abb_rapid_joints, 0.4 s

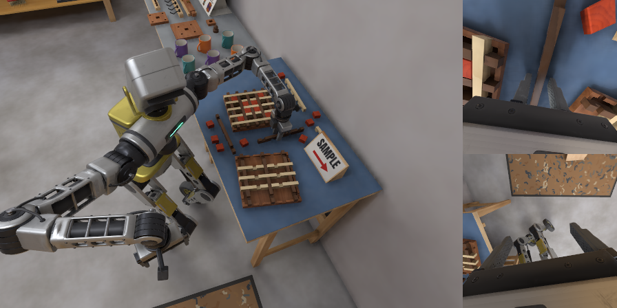R joints 2 116 13 121 -60 90 -117, 314 -345 192, 0 0 -100, -50 -86 0, 110. L joints 84 75 -88 112 -93 87 86, 389 348 23, 0 0 -100, 75 -66 0, 32. Torso joints 345. Base. Camera 548 -437 983, -25 50 -83, 87 49 3
T_ROB_R: MoveAbsJ [2.3,115.8,13.4,120.6,-59.8,89.6,-116.7], vmax, fine, tool0;
T_ROB_R: g_MoveTo 110.0;
T_ROB_L: MoveAbsJ [84.0,74.6,-88.3,111.5,-93.2,86.9,85.9], vmax, fine, tool0;
T_ROB_L: g_MoveTo 32.0;
Set_torso [344.6];
Set_base [0.0,0.0,0.0];

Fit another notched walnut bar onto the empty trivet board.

T_ROB_L: MoveAbsJ [84.0,74.7,-88.3,111.5,-93.2,86.9,85.9], vmax, fine, tool0;
T_ROB_L: g_MoveTo 0.0;
Set_base [-0.1,0.0,0.0];
